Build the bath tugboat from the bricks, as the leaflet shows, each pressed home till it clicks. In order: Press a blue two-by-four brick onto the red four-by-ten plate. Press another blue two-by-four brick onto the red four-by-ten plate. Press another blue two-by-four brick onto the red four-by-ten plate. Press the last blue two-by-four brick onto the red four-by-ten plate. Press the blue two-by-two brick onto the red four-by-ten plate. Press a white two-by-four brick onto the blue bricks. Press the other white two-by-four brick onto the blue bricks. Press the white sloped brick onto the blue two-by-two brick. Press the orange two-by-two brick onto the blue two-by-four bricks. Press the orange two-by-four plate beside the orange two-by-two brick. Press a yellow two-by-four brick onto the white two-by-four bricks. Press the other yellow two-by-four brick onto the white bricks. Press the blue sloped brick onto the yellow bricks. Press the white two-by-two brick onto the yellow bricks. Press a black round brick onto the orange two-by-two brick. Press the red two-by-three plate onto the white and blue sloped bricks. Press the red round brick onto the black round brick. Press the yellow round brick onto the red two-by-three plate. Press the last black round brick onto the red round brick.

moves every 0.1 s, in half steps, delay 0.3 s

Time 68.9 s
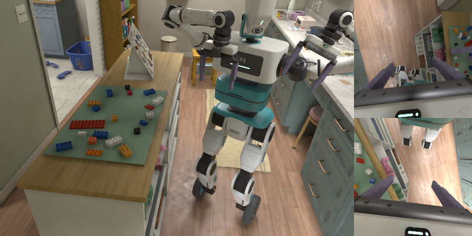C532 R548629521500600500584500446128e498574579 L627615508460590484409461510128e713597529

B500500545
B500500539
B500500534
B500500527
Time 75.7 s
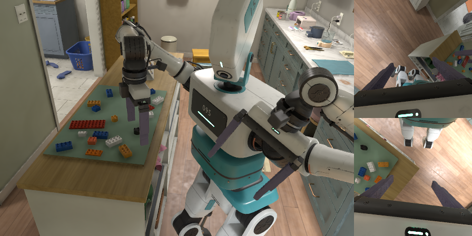C532 R474630435500600500538500408128e461575505 L538615372457590507426461555128e627596349

R460512595503522499500e505526590
R460510595503520499500
R459510594502520501500
R458512596502522501500
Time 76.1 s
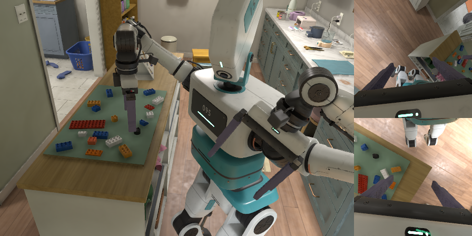C532 R466632453500600499525499403128e459579527 L538615373457590507426461555128e627596349

R459512597500522500500
R460512595500520500500e530540574
R459510594502520501500e533536567
R459510594503520499500
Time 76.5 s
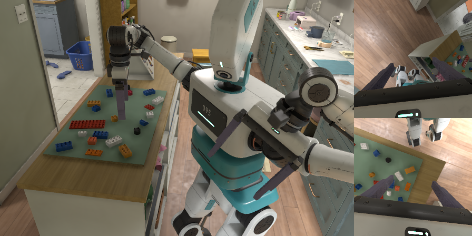C532 R456635475500600500508500400128e462588547 L538615372457590507426461555128e627596349

R460512595503522499500
R459512594502522501500
R459510594502520501500e534536542
R461510590502520501500e538520538
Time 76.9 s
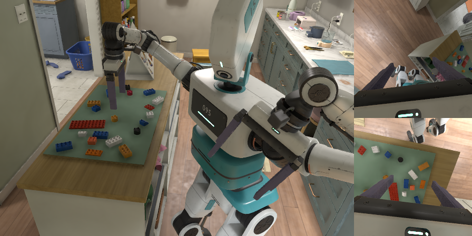C532 R446637498500600499490499400128e469598562 L538615372457590507426461555128e627596349

R464510585502520501500e538506530
R466508577502518501500e532506525
R468506569502514501500e524506518
R475506553502510501500e516504512
